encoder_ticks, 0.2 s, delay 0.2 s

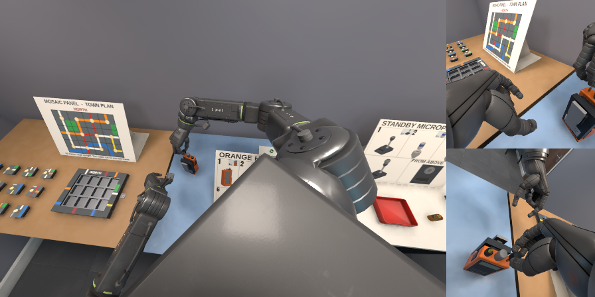R joints 41 45 -54 84 -87 70 107, 481 -194 154, 1 0 -100, -7 100 0, 8, tips 13 30 104, 20 49 105, 5 51 105, -8 36 47, -18 35 43. L joints 22 17 -66 106 -11 -70 104, 439 -64 142, 17 -52 -84, -94 -33 2, 26, tips 13 -13 104, 13 -66 105, 5 -36 62, -8 -34 55, -18 -33 50. Torso joints 882. Base. Head -45 57. Camera 102 -52 738, 38 -39 -84, -71 -70 0
2515,2563,1431,3009,1062,2840,3270,8,13,30,104,20,49,105,5,51,105,-8,36,47,-18,35,43,2297,2239,1297,3251,1924,1257,3231,26,13,-13,104,13,-66,105,5,-36,62,-8,-34,55,-18,-33,50,882,0,0,2048,1532,2697

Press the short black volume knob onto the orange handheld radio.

2503,2565,1437,3006,1071,2827,3259,0,15,50,96,18,38,101,4,40,99,-8,37,47,-18,35,43,2297,2239,1297,3251,1925,1257,3231,26,13,-13,104,13,-67,105,5,-36,61,-8,-34,55,-17,-33,49,881,0,0,2048,1534,2696
